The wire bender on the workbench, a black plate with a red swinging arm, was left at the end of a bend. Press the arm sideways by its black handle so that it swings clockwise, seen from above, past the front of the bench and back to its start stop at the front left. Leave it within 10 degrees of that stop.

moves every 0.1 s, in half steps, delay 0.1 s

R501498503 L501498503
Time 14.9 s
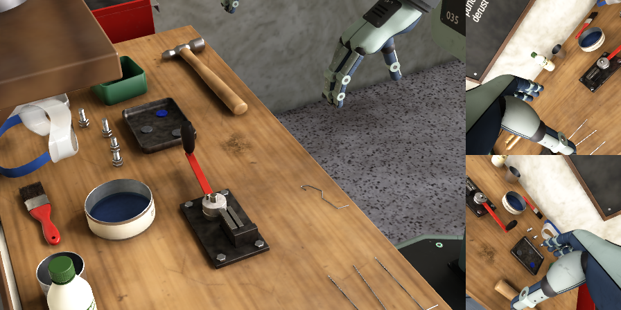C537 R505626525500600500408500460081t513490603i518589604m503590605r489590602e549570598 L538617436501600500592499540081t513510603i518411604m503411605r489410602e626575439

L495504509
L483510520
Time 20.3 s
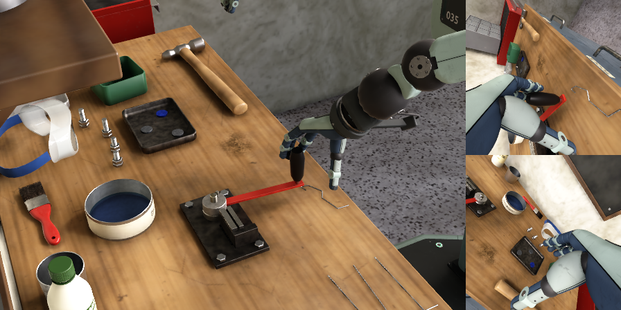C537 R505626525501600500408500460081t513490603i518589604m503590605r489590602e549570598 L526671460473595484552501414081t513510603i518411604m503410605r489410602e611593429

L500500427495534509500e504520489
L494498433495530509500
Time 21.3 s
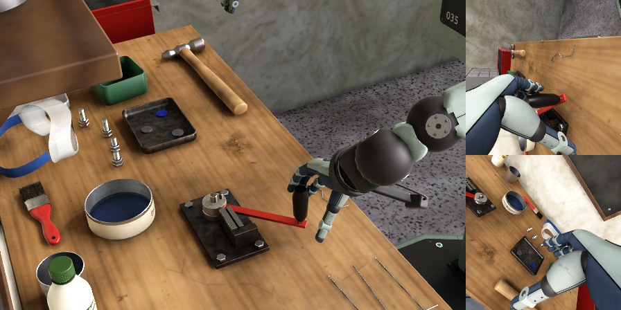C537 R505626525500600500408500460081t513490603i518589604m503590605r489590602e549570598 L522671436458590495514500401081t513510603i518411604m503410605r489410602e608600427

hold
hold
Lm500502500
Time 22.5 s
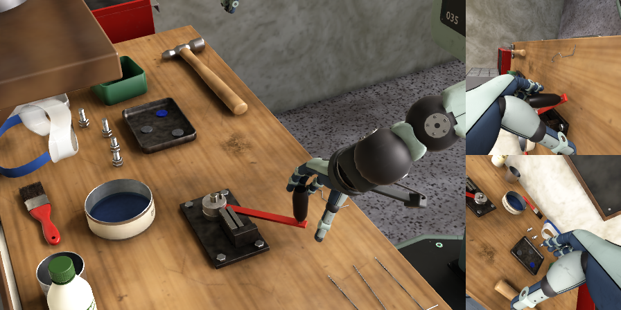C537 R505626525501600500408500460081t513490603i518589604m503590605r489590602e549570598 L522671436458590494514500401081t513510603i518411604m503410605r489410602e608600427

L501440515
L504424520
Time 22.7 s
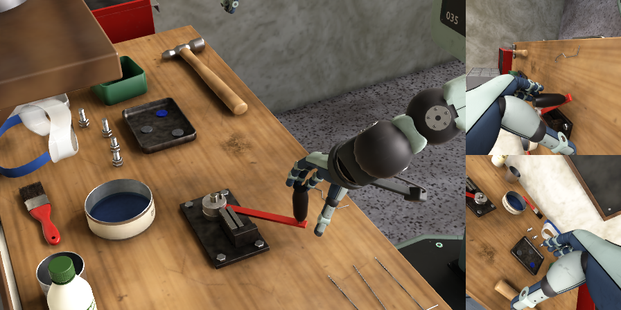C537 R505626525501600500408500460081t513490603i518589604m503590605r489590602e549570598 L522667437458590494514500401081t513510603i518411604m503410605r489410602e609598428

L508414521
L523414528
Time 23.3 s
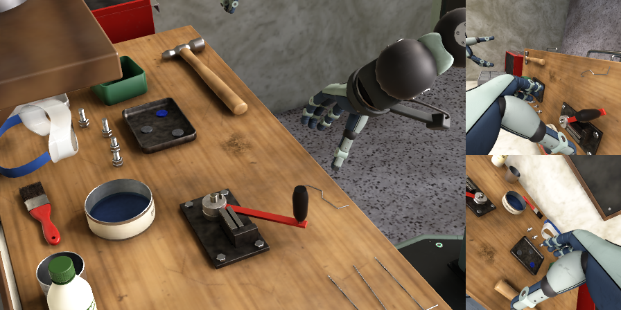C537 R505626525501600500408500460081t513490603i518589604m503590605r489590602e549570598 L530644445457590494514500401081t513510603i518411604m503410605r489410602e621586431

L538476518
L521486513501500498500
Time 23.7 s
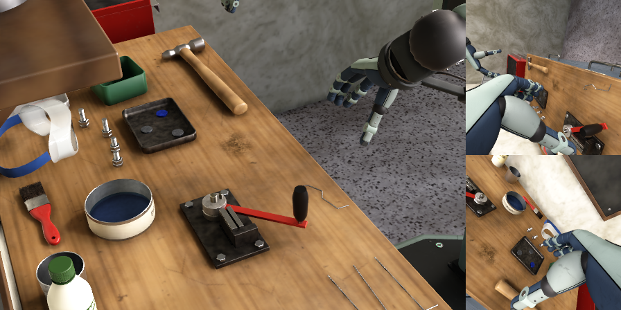C537 R505626525500600500408500460081t513490603i518589604m503590605r489590602e549570598 L538639449458590494514500401081t513510603i518411604m503410605r489410602e630585430

hold
hold
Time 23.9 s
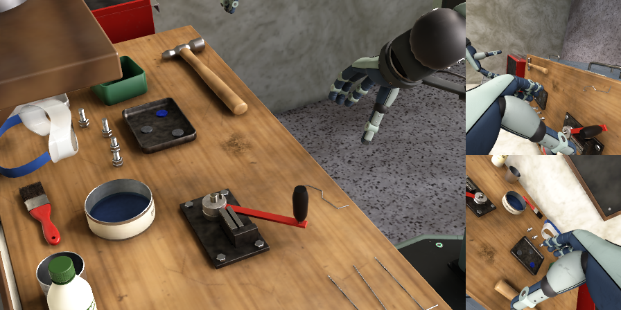C537 R505626525501600500408500460081t513490603i518589604m503590605r489590602e549570598 L538639449458591494514500401081t513510603i518411604m503410605r489410602e630585430

hold
hold
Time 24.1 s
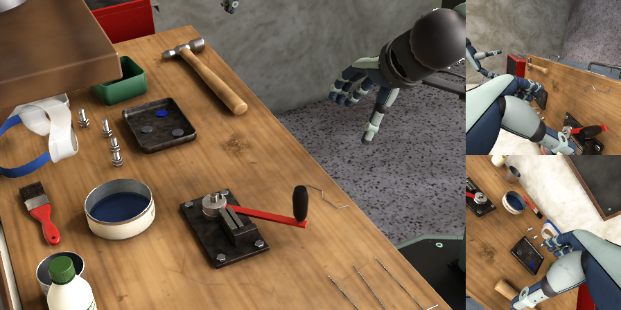C537 R505626525501600500408500460081t513490603i518589604m503590605r489590602e549570598 L539639449458591494514500401081t513510603i518411604m503410605r489410602e630585430

hold
hold
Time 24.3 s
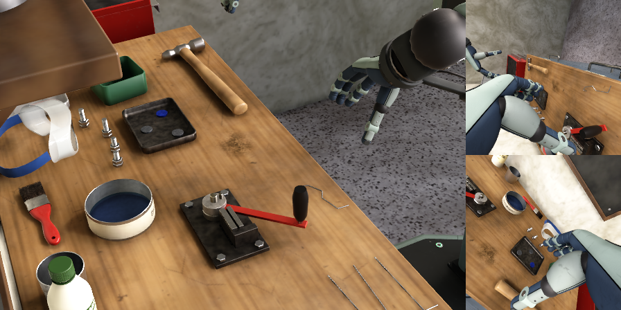C537 R505626525500600500408500460081t513490603i518589604m503590605r489590602e549570598 L539639449458591494514500401081t513510603i518411604m503410605r489410602e630585430

hold
hold
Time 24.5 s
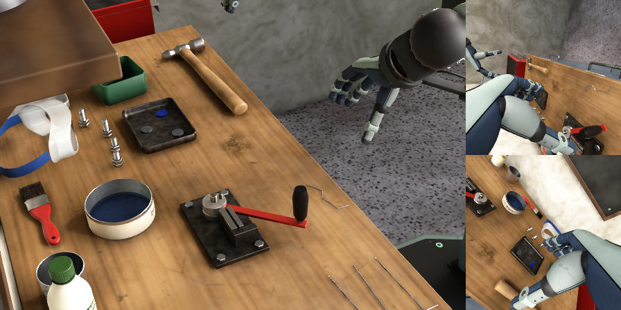C537 R505626525500600500408500460081t513490603i518589604m503590605r489590602e549570598 L538639449458591494514500401081t513510603i518411604m503410605r489410602e630585430

done
